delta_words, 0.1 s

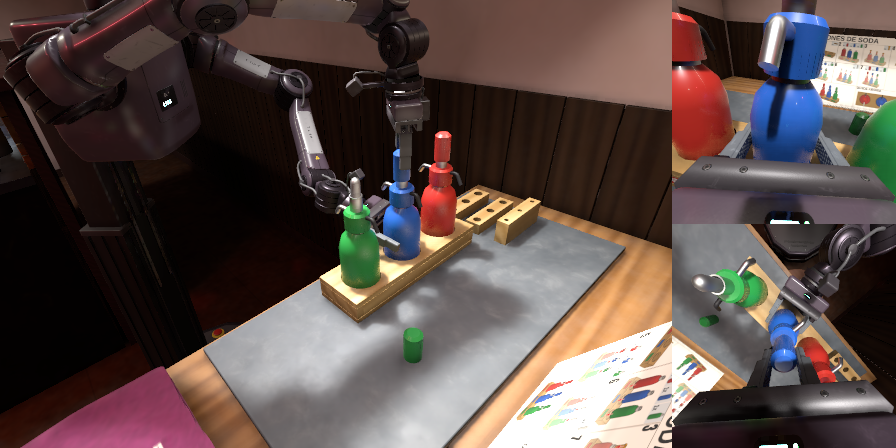R 106 304 706, 1 100 0, -2 0 100, 32. L 109 482 702, 77 20 -60, -62 1 -79, 78. Base. Camera 585, -4 53 85, 100 8 0

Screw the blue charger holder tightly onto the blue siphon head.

R down 1 tipaway 0 open 24 L right 0 tipaway 0 open 26 B500500500
